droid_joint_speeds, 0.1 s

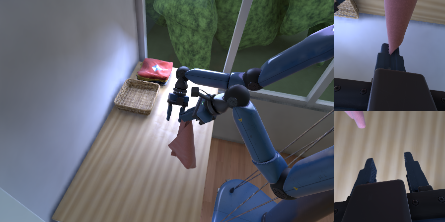R joints 3 30 54 39 -89 -120, 595 -105 181, -3 64 -77, 92 32 23, 50. L joints -28 7 128 -16 -95 -161, 518 46 400, 67 -6 -74, 6 100 -3, 5. Torso joints 840. Base. Camera 433 581 1036, 19 -63 -75, -95 -31 3

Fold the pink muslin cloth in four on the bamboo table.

[-0.25, 0.24, -0.28, -0.18, -0.06, -0.25, 0.47, 0.00, 0.00, 0.00, 0.00, 0.00, 0.00, 1.00, 0.000, 0.000, 0.000, 0.00]
